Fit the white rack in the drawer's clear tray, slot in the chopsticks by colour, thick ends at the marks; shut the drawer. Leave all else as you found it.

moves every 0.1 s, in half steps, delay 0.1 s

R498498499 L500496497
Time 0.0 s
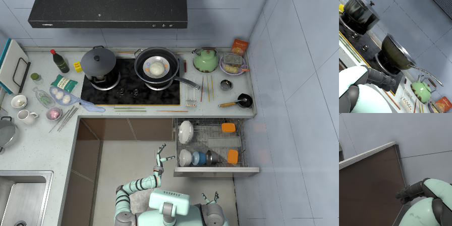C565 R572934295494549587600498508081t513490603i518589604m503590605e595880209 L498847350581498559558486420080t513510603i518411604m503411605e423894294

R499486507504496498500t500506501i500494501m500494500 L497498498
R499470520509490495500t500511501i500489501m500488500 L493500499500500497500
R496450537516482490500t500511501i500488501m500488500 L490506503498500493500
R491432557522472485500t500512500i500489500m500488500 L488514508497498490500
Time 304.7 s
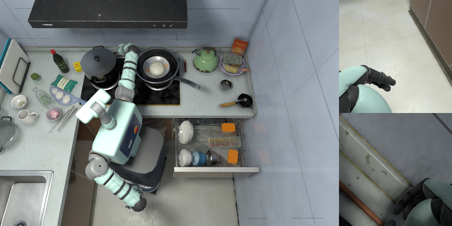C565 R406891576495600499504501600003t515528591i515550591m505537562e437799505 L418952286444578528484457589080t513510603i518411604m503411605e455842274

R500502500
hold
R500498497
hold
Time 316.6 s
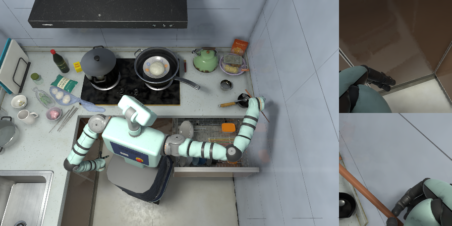C565 R630809414493598519587496550000t515531591i516547592m505537557e578782330 L366952366531578555589457511080t513510603i518411604m503411605e352842329

hold
hold
R499502502 L498502499
R498516503e500516503 L498514499e499514504
R498532503e499530504 L498528499e500528510
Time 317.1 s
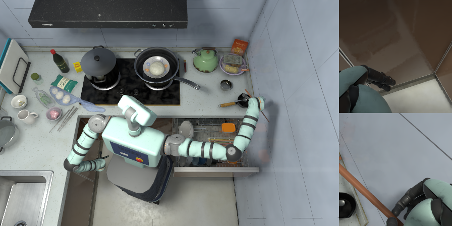C565 R630809414493598519587496550000t515531591i516547592m505537557e579782330 L366952366531578555589457511080t513510603i518411604m503411605e352842329

R499544504497500500500e496536505 L497542500497500500500e503538512
R499550504e495528503 L497550500e506546515
R499546502e492522501 L498546499e507544513
R497536500e490520503 L498538499e507536511
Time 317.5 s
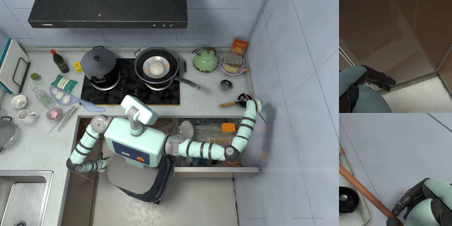C565 R630820415493598518587497550000t515531591i516547592m505537557e578789331 L365962365531579554589457512080t513510603i518411604m503411605e353850332

R497532498e489518504 L500536500e504536511
R497532498e486518504 L499538502e506536512
R496532499e483516505 L499538502e507538511
R497522498502500501500e482514503 L500530503503500500500e505532509
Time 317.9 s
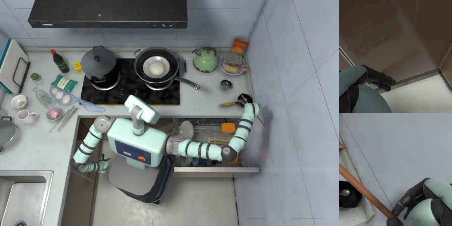C565 R630829415493598518587497550000t515531591i516547592m505537557e575793332 L365971365531579553589457512080t513510603i518411604m503411605e354859335

R497506495503500500500e482512503 L500516503e502520507
R497494495e489502501 L499504502e502506501
hold
hold
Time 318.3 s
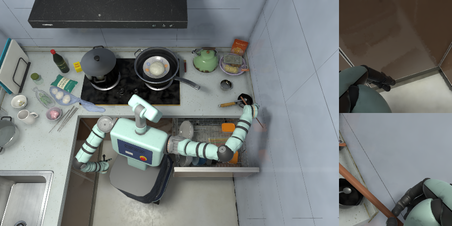C565 R630832415493598519587496550000t515531591i516547592m505537557e572795333 L366976366531578554589457511080t513510603i518411604m503411605e355863336

hold
R497498500
R492504501497498500500
R480514502492494501500
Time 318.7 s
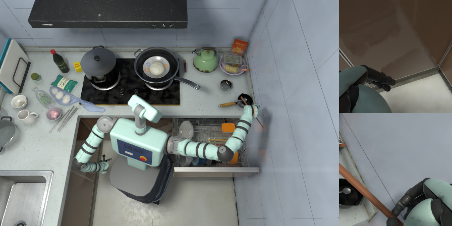C565 R630832414493598519587496550000t515531591i516547592m505537557e572795332 L365976366531578554589457511080t513510603i518411604m503411605e355863336

R469530501483488502500
R459550500476480501500
R459568500472474503500
R464580500472472503500
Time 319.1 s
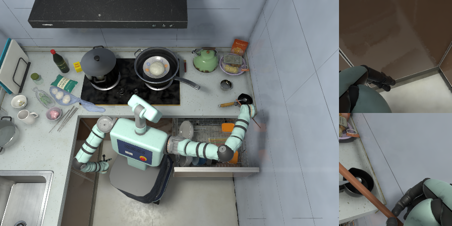C565 R624840414491599506582504558000t515531591i516547592m505537557e572795333 L365976366531578554589457511080t513510603i518411604m503411605e355863336

R472588500473470504500
R477590500475468506500
R481592498479466507500
R484594498484466508500
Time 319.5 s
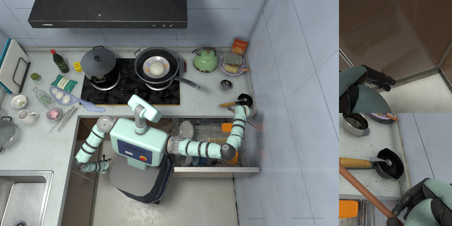C565 R617859414489598483566520573000t515531591i516547592m505537557e577802337 L365976366531578554589457511080t513510603i518411604m503411605e355863336

R485594496487468507500
R485594496489470507500
R487592494493470509500
R485592493494470511500
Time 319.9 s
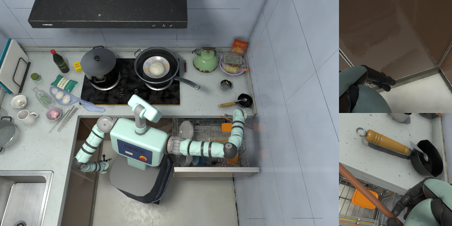C565 R614881413489595470544532584000t515531591i516547592m505537557e583812341 L365976366531578554589457511080t513510603i518411604m503411605e355863336

R485594490498472509500
R486594489501474508500
R484590488503474510500
R484588485504476508500
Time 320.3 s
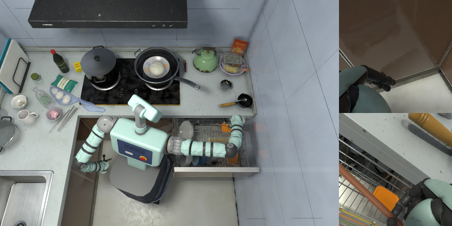C565 R611903411489593465522536590000t515531591i516547592m505537557e586823344 L366976366531578554589457511080t513510603i518411604m503411605e355863336

R485586483505478507500
R485584483508480506500
R488582480511482506500
R493578479513484503500
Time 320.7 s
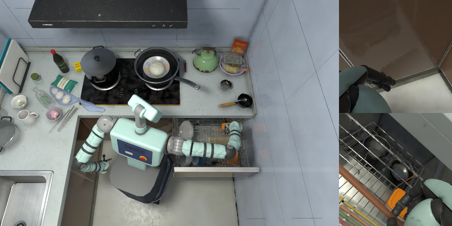C565 R608924407489594467503534594000t515531591i516547592m505537557e588836345 L366976366531578554589457511080t513510603i518411604m503411605e355863336

R497574482517486501500e493556492
R501570483518488499500
R508566483521492496500
R514566483522498495500
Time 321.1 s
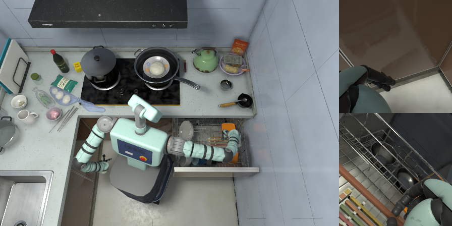C565 R608942404490597477492522597000t515531591i516547592m505537557e586850343 L366976366531578554589457511080t513510603i518411604m503411605e355863336

R517564482522502492500
R517560482522506492500
R515552481519510492500
R511542483515510491500
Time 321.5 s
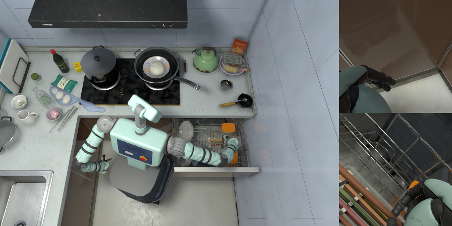C565 R612957401493600494493506600000t515531591i516547592m505537557e580867339 L366976366531578554589457511080t513510603i518411604m503411605e355863336

R507532485511508493500
R503520490508506496500
R502508494504504498500
hold
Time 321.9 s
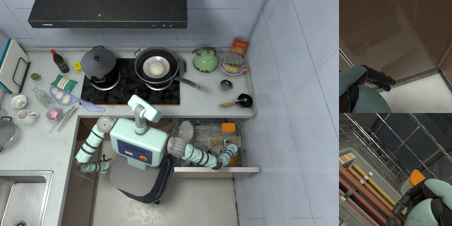C565 R614965398497600503499497600000t515531591i516547592m505537557e575876338 L365976366531578554589457511080t513510603i518411604m503411605e355863336

hold
R497496500
hold
R500500500500502497500
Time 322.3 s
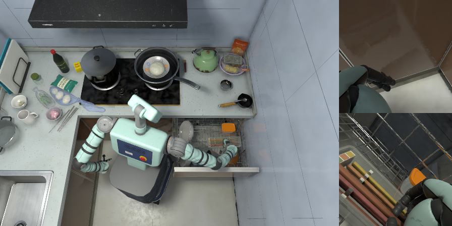C565 R614966397497600504500496600000t515531591i516547592m505537557e574877338 L365976366531578554589457511080t513510603i518411604m503411605e355863336

R500506500
R499508502500502500500
R499508502500504500500
R500506500
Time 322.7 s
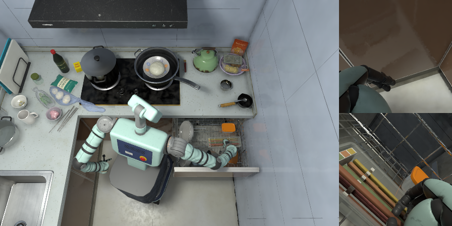C565 R614968397498600503502497600000t515531591i516547592m505537557e574878339 L365976366531578554589457511080t513510603i518411604m503411605e355863336

hold
hold
R498496499
hold
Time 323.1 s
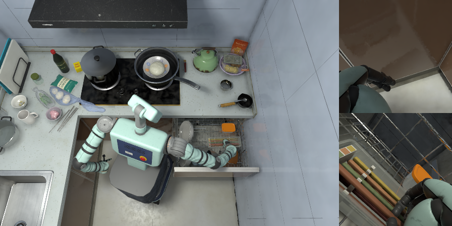C565 R614969398498600503503497600000t515531591i516547592m505537557e573879340 L365976366531578554589457511080t513510603i518411604m503411605e355863336

hold
hold
hold
hold
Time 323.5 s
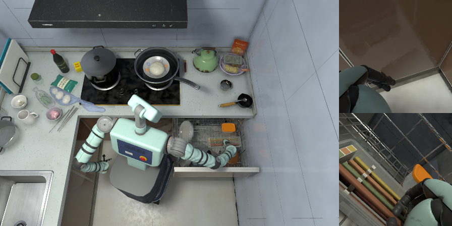C565 R614969397498600503503497600000t515531591i516547592m505537557e573879340 L365976366531578554589457511080t513510603i518411604m503411605e355863336

R500496497500496500500
R500498497500492503500
R498498499500494503500
hold
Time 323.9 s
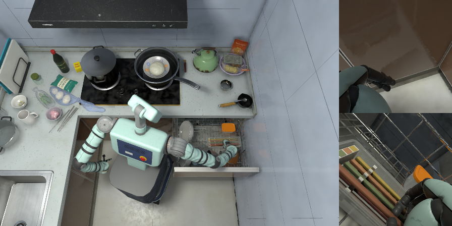C565 R615969397497600503499496600000t515531591i516547592m505537557e573880341 L365976366531578554589457511080t513510603i518411604m503411605e355863336

hold
R499496502500498503500
R498496503501498506500e496510512
Re496508505
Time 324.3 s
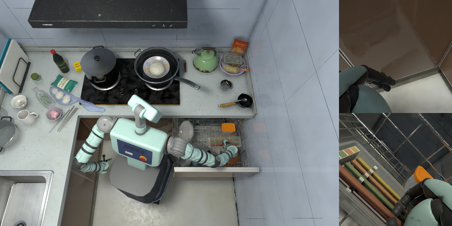C565 R614969397495600504498496600000t515531591i516547592m505537557e573880342 L365976366531578554589457511080t513510603i518411604m503411605e355863336

hold
hold
Ri500499500
Rt500500499i500499500
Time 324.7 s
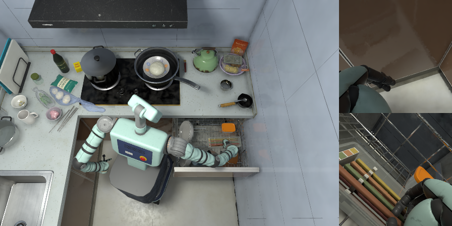C565 R614969398494600504498496600000t515531591i516547592m505537557e572881343 L365976366531578554589457511080t513510603i518411604m503411605e355863336

Rt500499500i500501500
Rt500498500i500502499
Rt500497500i500503499
Rt500497500i500503500
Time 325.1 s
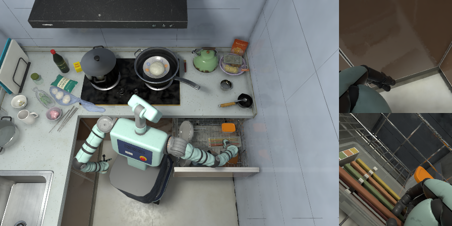C565 R614969398494600504498496600001t515529590i516549591m505537557e572881343 L365976366531578554589457511080t513510603i518411604m503411605e355863336

Rt500497500
hold
hold
R498492499
R498486499
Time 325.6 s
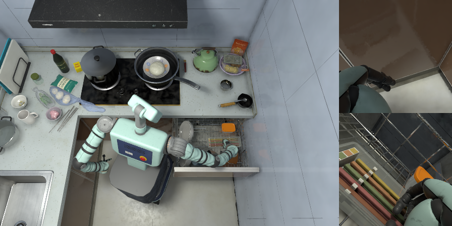C565 R614969398494600504498496600005t515526590i516551592m505537557e572881343 L365976366531578554589457511080t513510603i518411604m503411605e355863336

R500478500i499501500m500500502
R499470502m500500503
R497464500m500500504
R498462499500498500500t500501500
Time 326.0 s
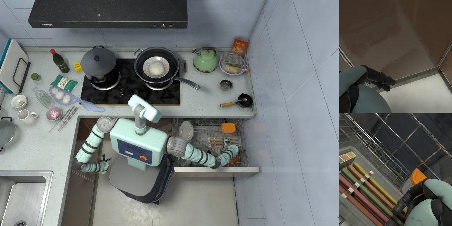C565 R614965398494600503498496600006t515526590i515552592m505537559e574878339 L365976366531578554589457511080t513510603i518411604m503411605e355863336

R498468499
R497478500m500500501
hold
R500494500
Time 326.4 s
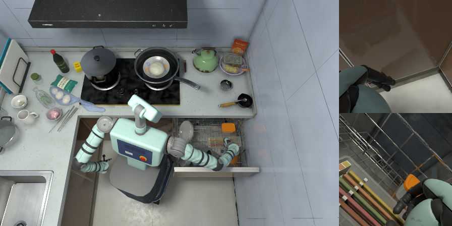C565 R614959398494600503498497600005t515527590i515552592m505537562e576873335 L365976366531578554589457511080t513510603i518411604m503411605e355863336

hold
hold
R500476500503500500500
R502452501507498498500
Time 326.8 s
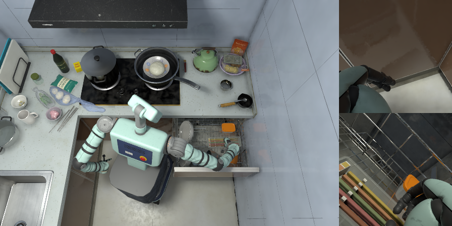C565 R614959398494600503498496600005t515527590i515552592m505536562e576873335 L365976366531578554589457511080t513510603i518411604m503411605e355863336

R503424500509496495500
R503400500509494495500e507446452
R500386500508488493500e508438455
R498382499504482488500e507430459
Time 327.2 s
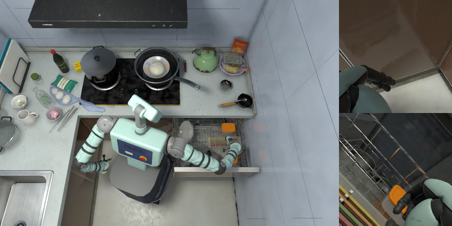C565 R615944398497600509495491599005t515527590i515552592m505536562e578864327 L365976366531578554589457511080t513510603i518411604m503411605e355863336

R497382498498478486500
R498388496495474483500
R502398494493472479500
R512408489493474479500
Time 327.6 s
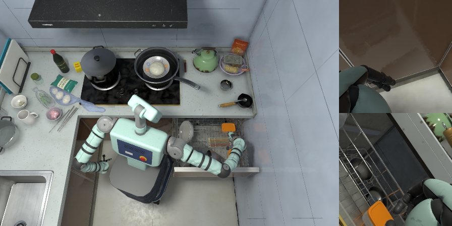C565 R615919397507599509478493597005t515527590i515552592m505536562e580846320 L365976366531578554589457511080t513510603i518411604m503411605e355863336

R521422473498478480500
R531434455502484481500
R536446432505496484500e472496449
R541456410508504486500e462506439
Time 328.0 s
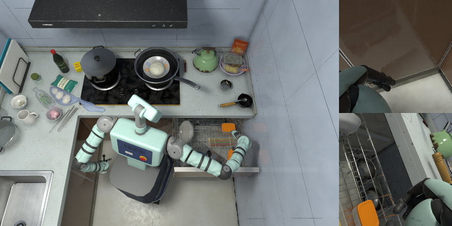C565 R620902392521597510462499592005t515527590i515552592m505536562e578837315 L365976366531578554589457511080t513510603i518411604m503411605e355863336

R539468393512512489500e454518435
R533480385512516489500e447524435
R525488382510520490500e440538437
R516494380508522493500e440542444
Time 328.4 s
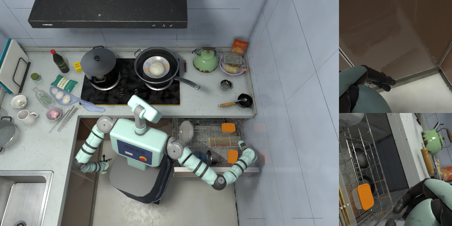C565 R629895370531594516468495595005t515527590i515552592m505536562e568840301 L365976366531578554589457511080t513510603i518411604m503411605e355863336

R509502377508524496500
R500508378508526496500e432540456
R492518381508528496500e430546462
R486528386507530501500e432538469
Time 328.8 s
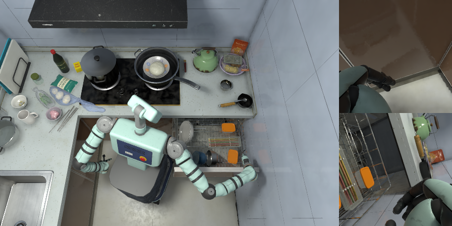C565 R632895343537591516485489598005t515527590i515552592m505536562e554849289 L365976366531578555589457511080t513510603i518411604m503411605e355863336

R477542394508530503500
R470558407509530507500
R467574435510528513500
R468582467509524517500
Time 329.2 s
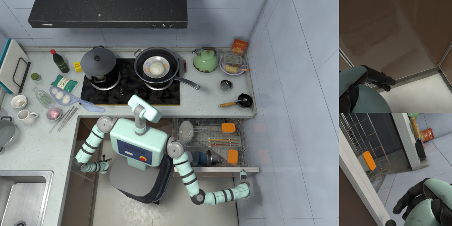C565 R627905319539591514509482598005t515527590i515552592m505536562e540858284 L365976366531578555589457511080t513510603i518411604m503411605e355863336

R475572496508516516500
R485558516506508515500
R491540518504504511500
R494522513502504507500
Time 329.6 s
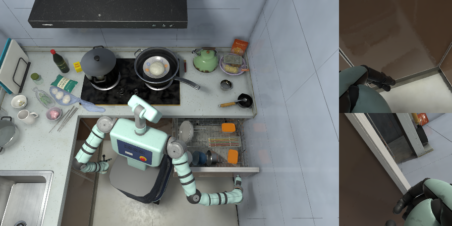C565 R621922317529594516524477594005t515527590i515552592m505536562e536867286 L365976366531578555589457511080t513510603i518411604m503411605e355863336

R497508508
hold
hold
hold
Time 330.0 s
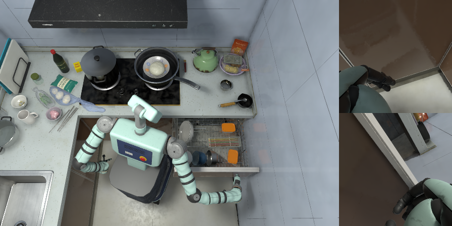C565 R621925318526595516526477594005t515527590i515552592m505536562e536869287 L365976366531578555589457511080t513510603i518411604m503411605e355863336

R501496511
R503496525499498502500
R501496531500496500500e510494500
R501496534503496500500
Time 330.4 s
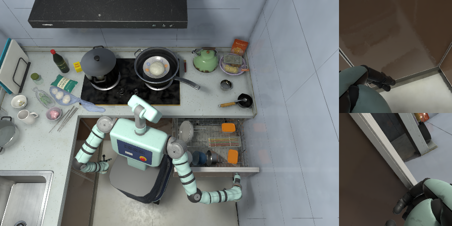C565 R621925321526595516525477594005t515527590i515552592m505536562e537868288 L365976366531578555589457511080t513510603i518411604m503411605e355863336

R501496547503496500500i500502500
R501496557501494498500
R502496568502494497500i500503501
R502498578504492498500i500504501
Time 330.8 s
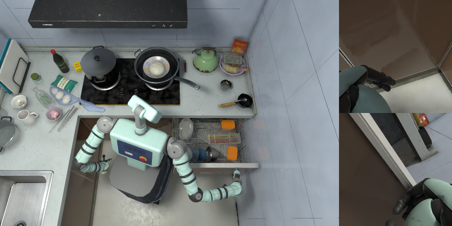C565 R621925331526595520522475594004t515527590i515550591m505536562e539869289 L365976366531578555589457511080t513510603i518411604m503411605e355863336

R501498585504490498500i499505501
R502498591505490497500
R501496595507490498500
R502496597506490499500
